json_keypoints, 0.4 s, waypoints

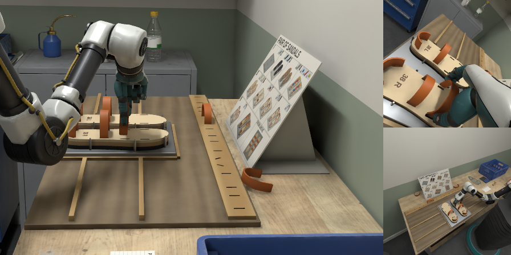R 504 -206 102, 0 0 -100, 87 49 0, 72, tips 15 4 124, 23 91 126, 6 91 125, -10 42 56, -22 42 51. Base. Camera -787 -993 525, 87 41 -29, 43 -90 3
{"arm": {"points": [503.7, -205.6, 222.4, 463.8, -228.4, 102.4, 543.9, -183.5, 102.4], "thumb": [15.2, 4.2, 124.4], "index": [23.3, 91.2, 125.8], "middle": [6.4, 90.9, 125.5], "ring": [-10.1, 42.3, 56.0], "little": [-22.0, 42.3, 51.0]}, "base": [0.0, 0.0, 0.000]}

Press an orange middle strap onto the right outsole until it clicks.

{"arm": {"points": [501.0, -205.7, 216.4, 469.1, -228.3, 96.4, 536.7, -188.9, 96.5], "thumb": [16.5, 27.2, 123.6], "index": [22.6, 81.9, 126.1], "middle": [6.3, 77.7, 124.3], "ring": [-10.6, 41.8, 56.7], "little": [-21.6, 42.3, 50.9]}, "base": [-0.4, 0.1, -0.001]}
